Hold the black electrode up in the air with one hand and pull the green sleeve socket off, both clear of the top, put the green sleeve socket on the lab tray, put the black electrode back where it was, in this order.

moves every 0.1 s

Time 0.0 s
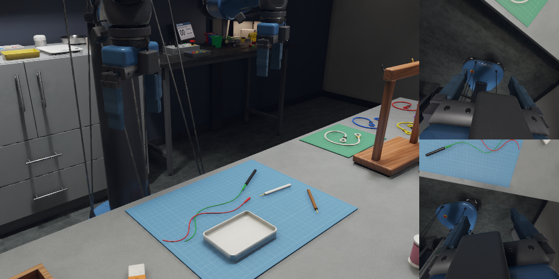C522 R463559408500600500452500412094e438519482 L537559507500600500452500412094e498517574

hold
B502496498
B508487491
B515475483
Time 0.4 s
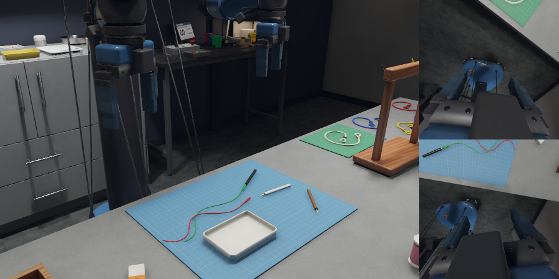C522 R460558404500600499450499413094e437519479 L536559502500600499450499413094e498517571

B521464477
B526456472
B529451468
B529450468
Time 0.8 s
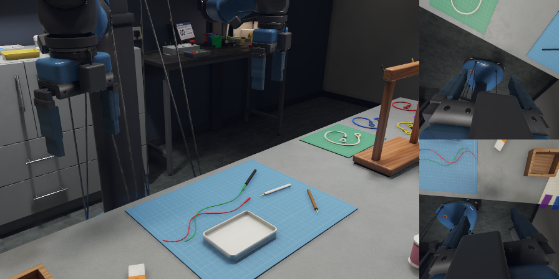C522 R445560378500600500443500418094e430519458 L530560468500600500443500418094e499517544

B527453470
B522460474
B517470479
R500497504 B511481487
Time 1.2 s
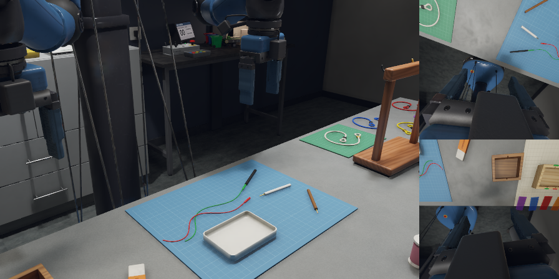C522 R431560359500600500437500423094e422519438 L522559442500600500437501423094e497517518

hold
hold
hold
hold
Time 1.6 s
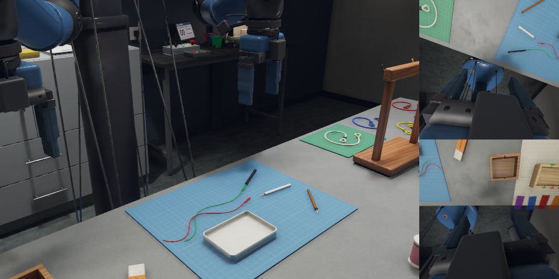C522 R431559359500600500437500423094e421519436 L523559443500600500437500423094e496517516

hold
hold
R502502499501498499500 L499501497500501500500
R507500503501495498491 L500501498500502500494
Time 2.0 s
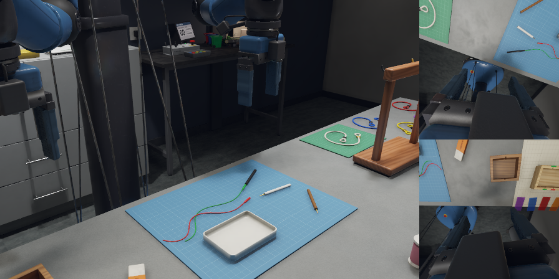C522 R432560359501600501438501421094e421519436 L522560441500600500436500423094e496517516

R515499507500492496500 L500501498500505500500
R520499510501488494482 L499502496500507500487
R523500511502485493500 L498503493500509500500
R526502510502484493479 L497504490500511500490
